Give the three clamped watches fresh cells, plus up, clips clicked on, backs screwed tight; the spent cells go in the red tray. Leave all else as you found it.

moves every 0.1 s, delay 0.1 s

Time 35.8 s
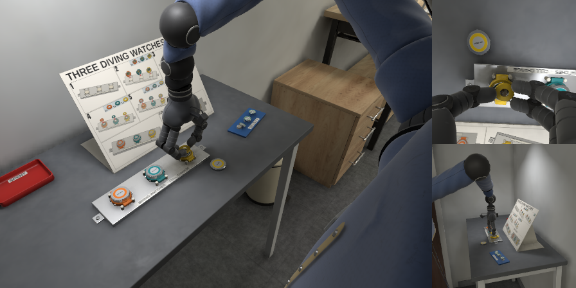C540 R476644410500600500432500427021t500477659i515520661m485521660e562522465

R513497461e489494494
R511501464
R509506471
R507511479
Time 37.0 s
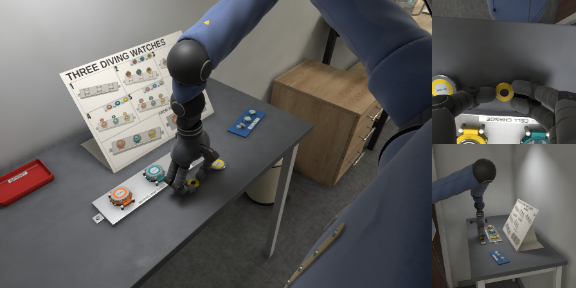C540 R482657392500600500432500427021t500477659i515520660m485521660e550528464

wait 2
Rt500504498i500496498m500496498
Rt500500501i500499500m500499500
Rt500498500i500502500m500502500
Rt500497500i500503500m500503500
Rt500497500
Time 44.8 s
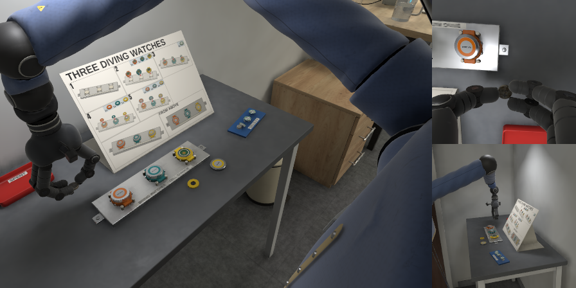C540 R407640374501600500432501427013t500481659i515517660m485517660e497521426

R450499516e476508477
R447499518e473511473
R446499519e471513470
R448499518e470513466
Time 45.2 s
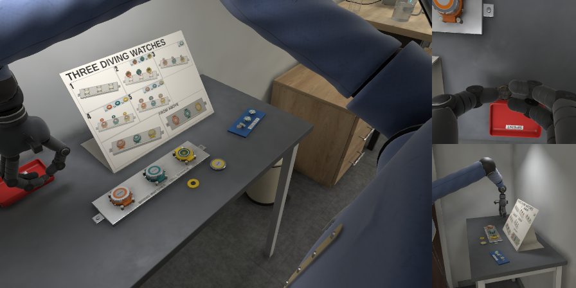C540 R385640382501600499432500427013t500481659i515517660m485517660e485524415

R451499517
R458501514
R468505511
R478511508
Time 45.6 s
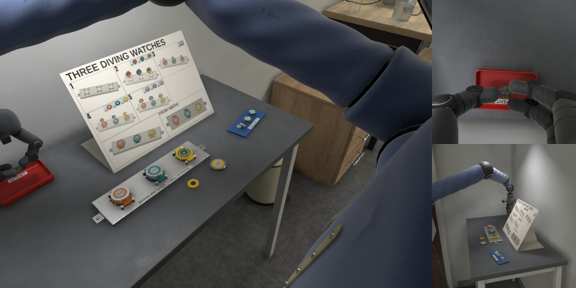C540 R367641389501600499432500427013t500481659i515517660m485517660e474530401

R485515505501501501500
R492517503
R497514501
R500507500
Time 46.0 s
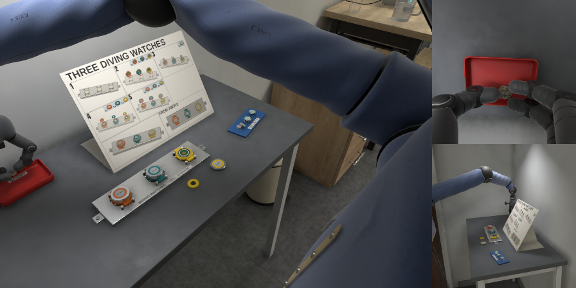C540 R362648391501600500431500427013t500481659i515517660m485517660e470537398

hold
hold
hold
hold
hold
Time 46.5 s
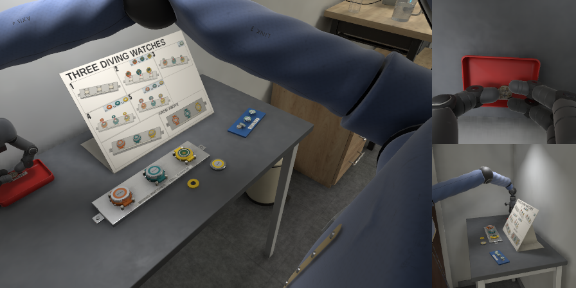C540 R362648391500600500431500427013t500481659i515517660m485517660e470537398

hold
R502499499
hold
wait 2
R502504497500499500500
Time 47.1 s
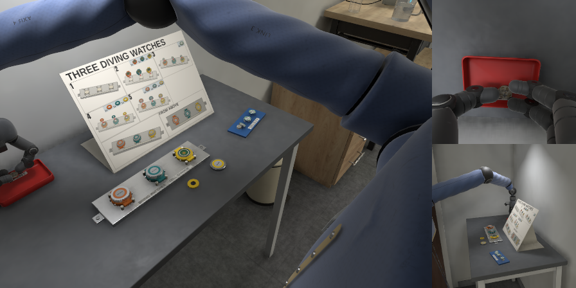C540 R362648391500600500431500427013t500481659i515517660m485517660e471537398

R504509495
R503514495
R501515498
R501512499
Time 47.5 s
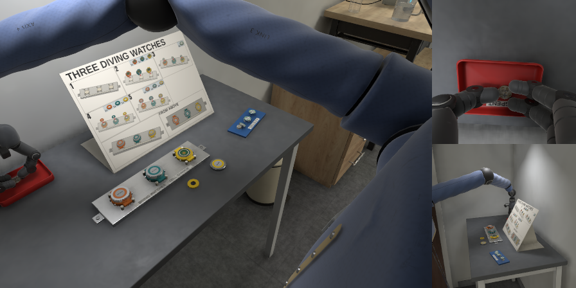C540 R363654389501600500432500427013t500481659i515517660m485517660e470540400

R501507499
R501503499
hold
hold
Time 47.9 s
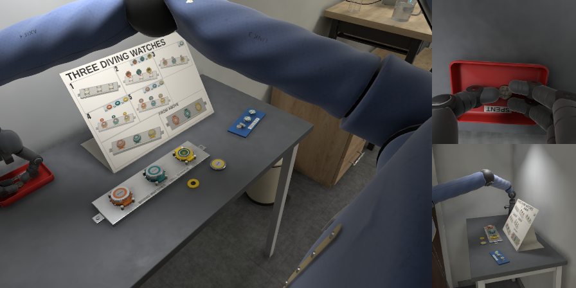C540 R363656389500600500432500427013t500481659i515517660m485517660e470542400

Rt500504498i500497499m500497499
Rt500501499i500499499m500499499
Rt500499500i500501500m500501500
Rt500497500i500502500m500502500
Rt500497500i500503500m500503500
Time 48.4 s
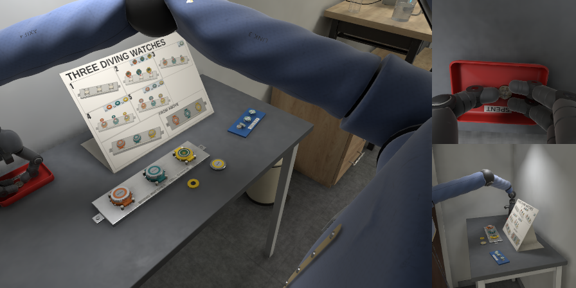C540 R363656390500600500432500427013t500481659i515517660m485517660e470542400

Ri500503500m500503500
hold
hold
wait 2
R501496499e498499495
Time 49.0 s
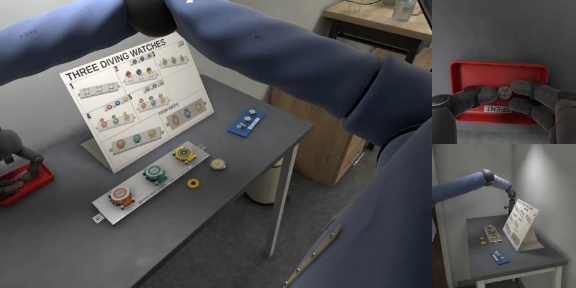C540 R363656390500600500432500427019t500478659i515520660m485520660e470542400

R501492499
R501486499
R501480499
R501469499500499500500
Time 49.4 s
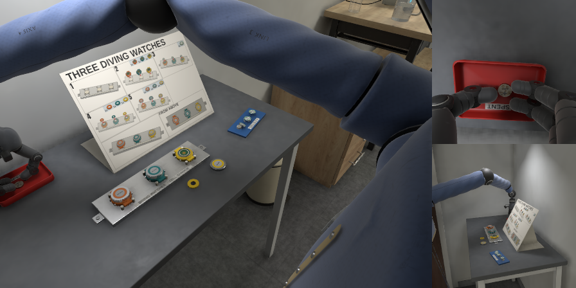C540 R363653390500600500432500427019t500478659i515520660m485520660e471538399

R501460499
R502460499500499500500
R505465498500499500500
R510473496
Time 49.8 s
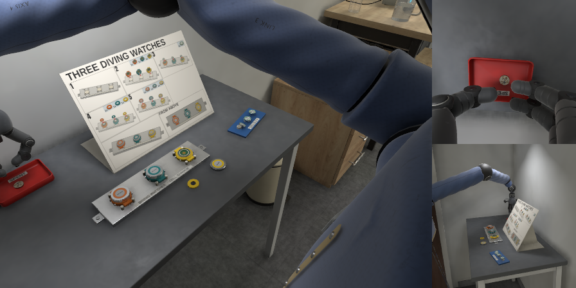C540 R363637389500600500433500426019t500478659i515520660m485520660e474529398

R515479494500499499500e508484503
R521486492500498499500e512485510
R527491490e516487518
R537496487500499500500
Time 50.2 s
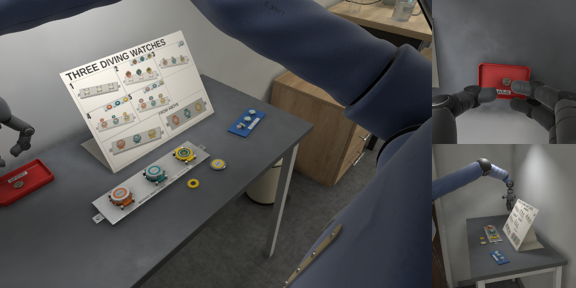C540 R370630387500600500435500424019t500478659i515520660m485520660e480521404

R547497483
R552498481499499499500
R553499481499498499500e527492530
R553500481e526492527
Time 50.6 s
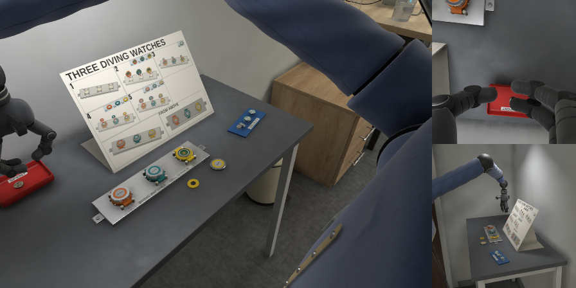C540 R390629380500600501436500423019t500478659i515520660m485520660e493515418

R551499482e524495524
R544499485499499499500e520498520
R538500490
R533500497500499498500
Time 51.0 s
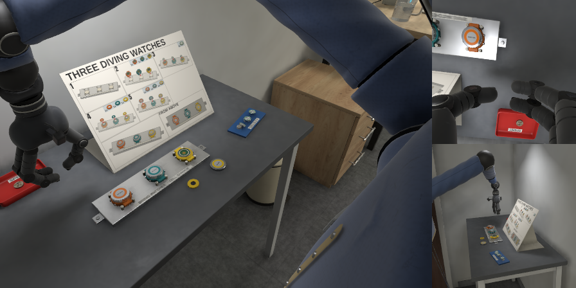C540 R412629373499600500437500422019t500478659i515520660m485520660e503513428

R531500503500498498500
R529499509
R530499516499499499500e525499522
R533499525e532498525
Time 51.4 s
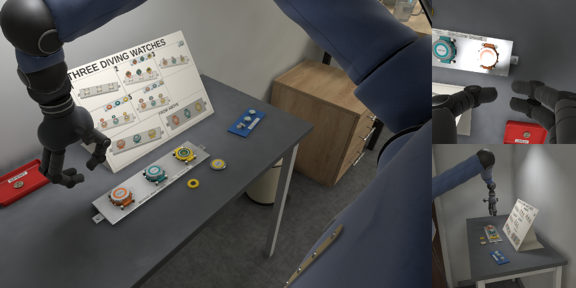C540 R424629376500600500439500421019t500478659i515520660m485520660e513512436

R536499532500499500500
R540499535500498500500
R541499536e544501528
R541499536500499499500e544500525
